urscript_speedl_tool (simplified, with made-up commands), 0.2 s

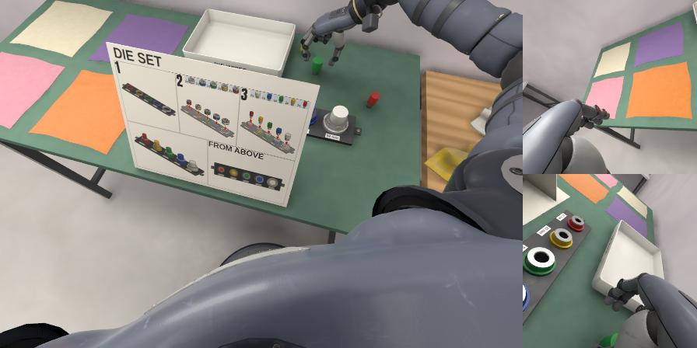R 165 468 569, -1 100 -1, -93 0 36, 54, tips 15 12 124, 23 81 126, 6 81 126, -10 41 66, -21 39 60. L -547 241 172, 0 100 0, 34 0 -94, 96, tips 15 12 123, 21 -106 124, 4 -106 125, -13 -107 122, -28 -104 102. Base. Head -20 66. Camera 574, 0 91 41, 100 0 0

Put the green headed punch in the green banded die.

right: speedl(in_tool([-0.159, 0.018, 0.016, 0.03, -0.01, 0.31]), a=5)
right: rq_move(112)
right: set_thumb([0.000, 0.000, 0.000])
right: set_index([0.000, 0.000, 0.000])
right: set_middle([0.000, 0.000, 0.000])
right: set_ring([0.000, 0.000, 0.000])
right: set_little([0.000, 0.000, 0.000])
left: speedl(in_tool([0.000, 0.000, 0.000, 0.00, 0.00, 0.00]), a=5)
left: rq_move(0)
left: set_thumb([0.000, 0.000, 0.000])
left: set_index([0.000, 0.000, 0.000])
left: set_middle([0.000, 0.000, 0.000])
left: set_ring([0.000, 0.000, 0.000])
left: set_little([0.000, 0.000, 0.000])
set_base([0.000, 0.000, 0.00])
set_head([0.00, 0.00])
